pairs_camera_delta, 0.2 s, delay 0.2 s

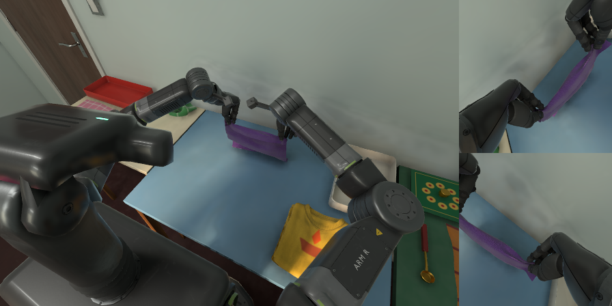R 185 -64 763, 5 66 75, 41 -70 59, 1, tips 15 34 125, 25 49 125, 3 52 126, -13 47 121, -28 49 109. L 7 -126 832, 6 66 75, -71 55 -43, 0, tips 16 -35 125, 25 -48 125, 4 -50 125, -13 -47 122, -28 -49 109. Base. Camera 725, -5 -67 -74

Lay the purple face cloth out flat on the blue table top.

R: position x=-17 y=+45 z=-5 rotation rx=-0.1 ry=-0.3 rz=-0.3 grip=-1 thumb thumb_x=+3 thumb_y=+26 thumb_z=-10 index index_x=-5 index_y=-12 index_z=-5 middle middle_x=+1 middle_y=-8 middle_z=-4 ring ring_x=+0 ring_y=+0 ring_z=+0 little little_x=+0 little_y=+0 little_z=+0 | L: position x=-18 y=+45 z=-4 rotation rx=-0.3 ry=+0.0 rz=+0.2 thumb thumb_x=+1 thumb_y=-26 thumb_z=-10 index index_x=-6 index_y=+12 index_z=-5 middle middle_x=+1 middle_y=+5 middle_z=-2 ring ring_x=+0 ring_y=-1 ring_z=+0 little little_x=+0 little_y=-1 little_z=+0 | base forward=+0 left=+0 turn_left=+0.0
